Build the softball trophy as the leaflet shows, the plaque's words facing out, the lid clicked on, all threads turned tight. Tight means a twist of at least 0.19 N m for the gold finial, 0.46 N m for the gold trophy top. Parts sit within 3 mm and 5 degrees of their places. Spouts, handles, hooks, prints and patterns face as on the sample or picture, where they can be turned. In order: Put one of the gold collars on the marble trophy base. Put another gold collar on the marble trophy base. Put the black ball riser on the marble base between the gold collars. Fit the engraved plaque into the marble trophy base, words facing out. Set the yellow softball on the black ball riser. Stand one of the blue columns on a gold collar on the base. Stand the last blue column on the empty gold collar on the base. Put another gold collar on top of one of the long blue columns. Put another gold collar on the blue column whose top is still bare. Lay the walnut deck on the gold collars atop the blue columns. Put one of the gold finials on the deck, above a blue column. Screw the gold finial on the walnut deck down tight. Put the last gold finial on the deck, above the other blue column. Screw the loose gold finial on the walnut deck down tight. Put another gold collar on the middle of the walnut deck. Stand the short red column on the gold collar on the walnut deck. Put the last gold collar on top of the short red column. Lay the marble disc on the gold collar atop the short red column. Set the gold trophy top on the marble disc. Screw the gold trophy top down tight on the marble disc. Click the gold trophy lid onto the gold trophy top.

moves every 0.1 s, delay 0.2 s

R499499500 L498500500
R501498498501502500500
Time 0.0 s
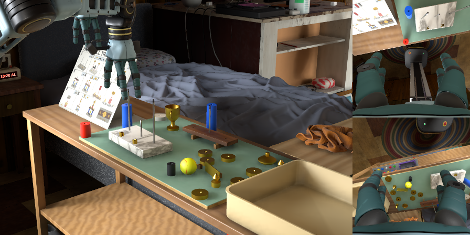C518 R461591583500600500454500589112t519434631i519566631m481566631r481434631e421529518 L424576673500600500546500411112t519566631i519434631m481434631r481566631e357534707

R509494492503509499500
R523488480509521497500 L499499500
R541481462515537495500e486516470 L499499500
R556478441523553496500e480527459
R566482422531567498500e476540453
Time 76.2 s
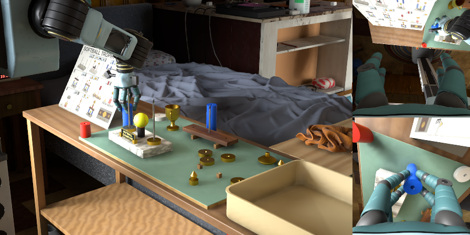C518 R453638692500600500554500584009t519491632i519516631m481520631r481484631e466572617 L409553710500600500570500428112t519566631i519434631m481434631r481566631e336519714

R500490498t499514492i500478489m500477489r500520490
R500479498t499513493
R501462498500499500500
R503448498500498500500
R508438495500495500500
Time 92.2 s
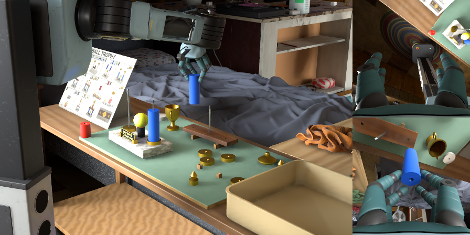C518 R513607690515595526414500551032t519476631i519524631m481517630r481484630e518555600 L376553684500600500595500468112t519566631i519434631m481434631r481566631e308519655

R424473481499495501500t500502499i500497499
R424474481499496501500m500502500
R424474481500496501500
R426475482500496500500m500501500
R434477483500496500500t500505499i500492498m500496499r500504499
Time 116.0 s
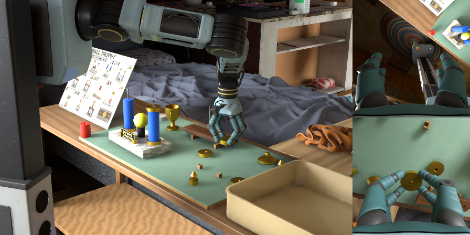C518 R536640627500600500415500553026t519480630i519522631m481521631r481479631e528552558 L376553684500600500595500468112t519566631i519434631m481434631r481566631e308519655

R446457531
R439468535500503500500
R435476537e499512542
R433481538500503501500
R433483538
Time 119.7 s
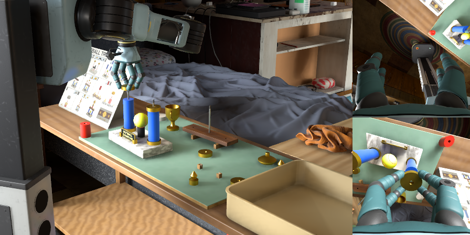C518 R457613673500600500422500563026t519480630i519521631m481521630r481479631e505561614 L376553684500600500595500468112t519566631i519434631m481434631r481566631e308519655

R500521499i501480493m501483494r501520493
R500517499i501480493m501483494r501520493
R500511499i501480493m501483494r501520493
Ri501480493m501483494r501520493
Ri501480493m501483494r501520493
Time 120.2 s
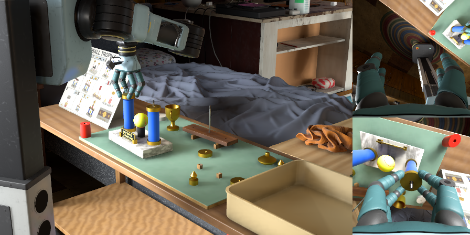C518 R457620673500600500422500563026t519480630i519521631m481521630r481479631e505564613 L376553684500600500595500468112t519566631i519434631m481434631r481566631e308519655

Ri501480493m501483494r501520493
Ri501480493m501483494r501520493
Ri501480493m501483494r501520493
Rt499509497i501485495m501487495r501515495
Rt500503499i500495499m500496499r500505499
Rt500499500i500501500m500501500r500499500
Rt500497500i500503500m500503500r500497500
Rt500495500i500505500m500504500r500495500
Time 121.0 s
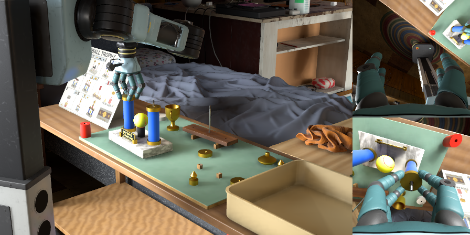C518 R457621673500600500422500563027t519479630i519522631m481522630r481478631e504564613 L376553684500600500595500468112t519566631i519434631m481434631r481566631e308519655

Rt500482500i500517499m500517500r500483500
Rt500478500i500521499m500522500r500479500
Rt500484500i500516500m500517500r500483500
R500499498m500509500r500491500
hold
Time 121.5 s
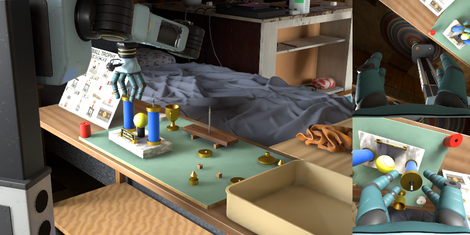C518 R457622673500600500422500563056t519463631i519536631m481535631r481465631e504565613 L376553684500600500595500468112t519566631i519434631m481434631r481566631e308519655

R500498498
R500490499
R501480499
R504470499500503500500
R508466499500506500500
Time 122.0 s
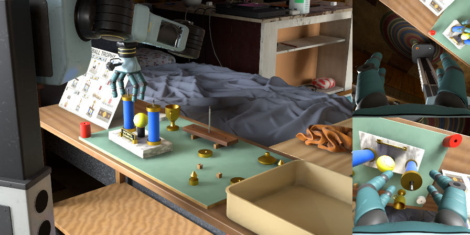C518 R457620673500600500422500563072t519456631i519544631m481544631r481456631e505564613 L376553684500600500595500468112t519566631i519434631m481434631r481566631e308519655

R516474499500513500500
R525488500500520500500
R536504500500528500500e513499487
R545517500500535500500e515502483
R552525500500541500500
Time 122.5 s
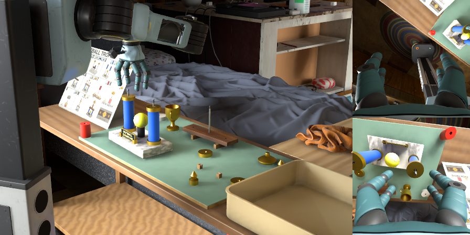C518 R462611673500600500432500573072t519456631i519544631m481544631r481456631e507561612 L375553684500600500595500468112t519566631i519434631m481434631r481566631e308519655

R556529500500545500500
R559530500500547499500
R560531500500547499500
R560531500500547499500
R560531500500547500500
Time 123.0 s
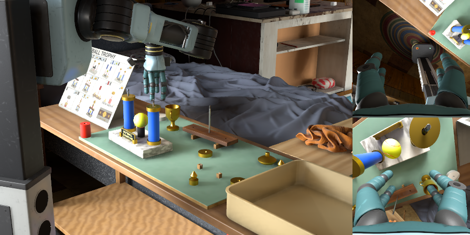C518 R481621674500600500480500598072t519456631i519544631m481544631r481456631e513563605 L376553684500600500595500468112t519566631i519434631m481434631r481566631e308519655

R560531500501547500500
R559531500501547499500
R555529500501544499500
R549526500500540499500
R540521500500533499500
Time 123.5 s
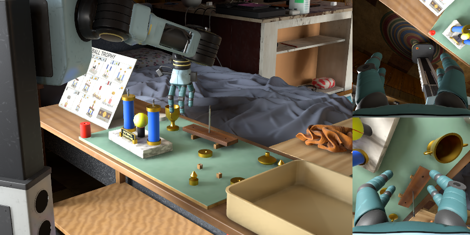C518 R504633675499600500540500591072t519456631i519544631m481544631r481456631e515567600 L376553684500600500595500468112t519566631i519434631m481434631r481566631e308519655

R531517500500526499500
R521515500501517499500
R512515499e496502505
R505511499
hold
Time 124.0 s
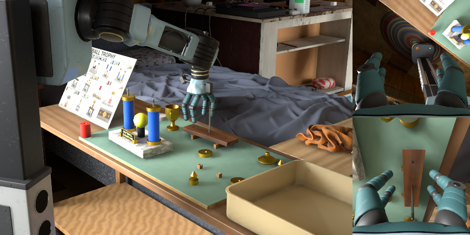C518 R518641675500600500572500569072t519456631i519544631m481544631r481456631e513569600 L376553684500600500595500468112t519566631i519434631m481434631r481566631e308519655

R500502499
hold
hold
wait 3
R499499499
R499499499500501500500
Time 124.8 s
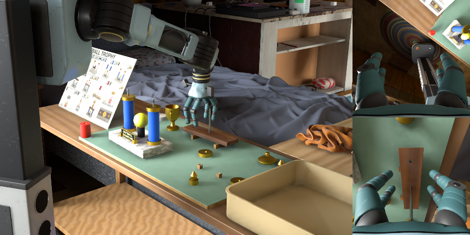C518 R519643675500600500573500568072t519456631i519544631m481544631r481456631e513569601 L376553684500600500595500468112t519566631i519434631m481434631r481566631e308519655

hold
hold
R499499499
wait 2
R499507500
R499514500500499500500
R499521500
R499523499
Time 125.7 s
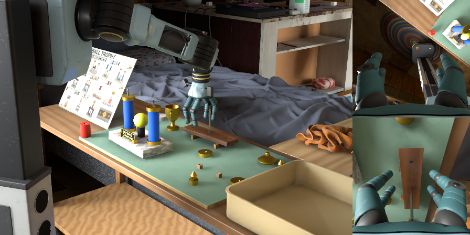C518 R519643675500600500574500567072t519456631i519544631m481544631r481456631e512569601 L376553684500600500595500468112t519566631i519434631m481434631r481566631e308519655

R499521499
R500517498
R500511498
R499506499
hold
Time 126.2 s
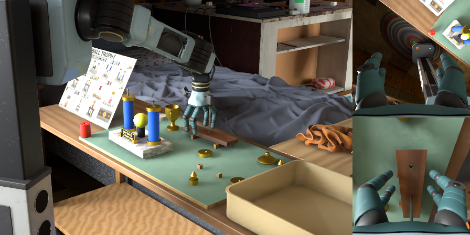C518 R518651675500600500573500568072t519456631i519544631m481544631r481456631e509572603 L376553684500600500595500468112t519566631i519434631m481434631r481566631e308519655

hold
hold
R500499499
Rt500506500i500496500m500495500r500504500
hold
Rt500506500i500496500m500495500r500504500
